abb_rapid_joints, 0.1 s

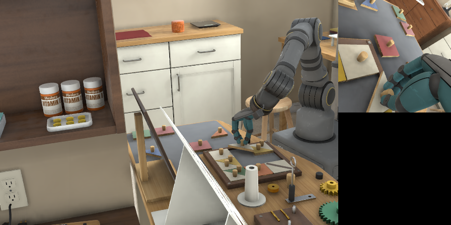R joints -18 19 16 93 -41 83 116, 458 122 47, 0 0 -100, 31 -95 0, 6, tips 13 30 104, 20 48 105, 5 47 105. Torso joints 356. Base. Camera 1101 1042 568, -38 -85 -35, -90 43 -7
MoveAbsJ [-18.4,18.7,16.1,93.0,-40.9,83.4,116.2], vmax, fine, tool0;
g_MoveTo 5.5;
Set_thumb [12.9,29.6,104.3];
Set_index [19.9,47.9,105.2];
Set_middle [5.2,47.5,105.4];
Set_torso [355.7];
Set_base [0.0,0.0,0.0];

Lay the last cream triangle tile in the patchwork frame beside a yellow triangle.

MoveAbsJ [-18.7,18.3,16.2,95.5,-42.4,81.1,116.0], vmax, fine, tool0;
g_MoveTo 0.0;
Set_thumb [13.5,36.5,102.3];
Set_index [19.2,44.0,104.0];
Set_middle [5.0,43.9,103.7];
